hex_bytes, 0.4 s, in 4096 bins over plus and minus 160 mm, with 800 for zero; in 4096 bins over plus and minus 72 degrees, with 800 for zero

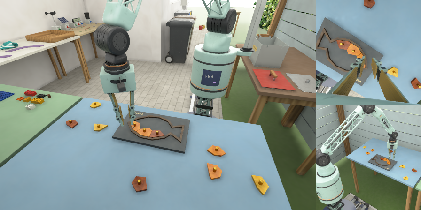R -143 461 539, 2 100 0, -99 2 -17, 28. Base. Camera 546, 0 58 82, 100 1 0

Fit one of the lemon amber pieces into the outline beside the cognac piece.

603CFE86F7FE80280DD75800800800
